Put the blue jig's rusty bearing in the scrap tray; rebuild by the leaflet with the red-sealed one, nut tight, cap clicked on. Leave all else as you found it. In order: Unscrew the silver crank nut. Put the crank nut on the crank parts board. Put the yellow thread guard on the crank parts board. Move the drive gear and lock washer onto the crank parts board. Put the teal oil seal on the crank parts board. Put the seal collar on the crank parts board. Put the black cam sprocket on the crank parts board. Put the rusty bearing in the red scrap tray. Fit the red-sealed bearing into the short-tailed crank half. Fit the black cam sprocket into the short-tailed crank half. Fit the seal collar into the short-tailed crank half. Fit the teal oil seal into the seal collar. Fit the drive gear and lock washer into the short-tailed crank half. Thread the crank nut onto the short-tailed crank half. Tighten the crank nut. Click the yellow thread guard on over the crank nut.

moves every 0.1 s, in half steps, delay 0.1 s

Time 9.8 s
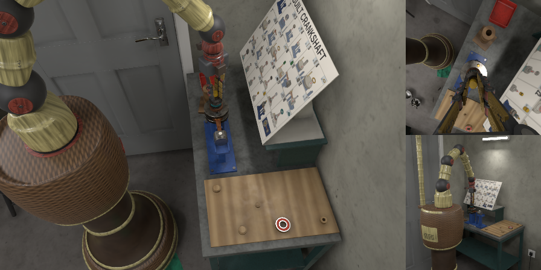C555 R498709443501600499575500566021e434560415

R497496497501394502500
R497496497501394502500
R497496497501392502500
R497496497501392502500
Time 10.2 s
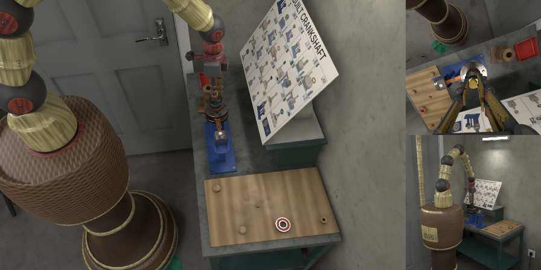C555 R498709443501600500508500600021e434560415

R496496495501394502500
R496496495501394502500
R496496495501392502500
R498496494500392500500
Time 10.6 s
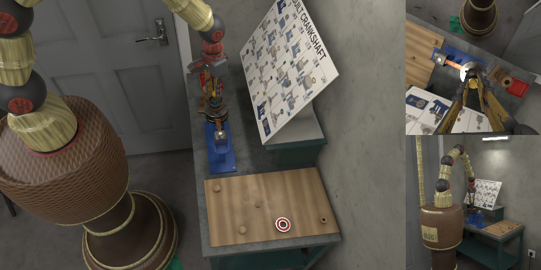C555 R498709443501600500429500571021e434560415

R498496494500394500500
R498496494500394503500
R499496496500394503500
R499496496500392500500
